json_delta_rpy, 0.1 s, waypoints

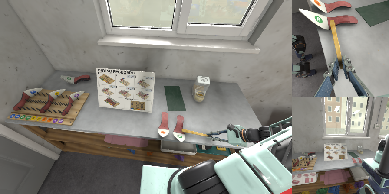R 346 -229 35, 29 51 -81, 96 -14 26, 13. Base. Head 6 49. Camera -2 143 762, 66 7 -75, 10 -99 0

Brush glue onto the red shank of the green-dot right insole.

{"arm": {"position": {"x": 8.9, "y": 53.3, "z": -0.4}, "rotation": {"roll": 0.1, "pitch": 0.1, "yaw": -0.1}, "grip": 0.06}, "base": {"forward": 0.0, "left": -0.5, "turn_left": 0.0}, "head": {"pan": -0.2, "tilt": -0.1}}
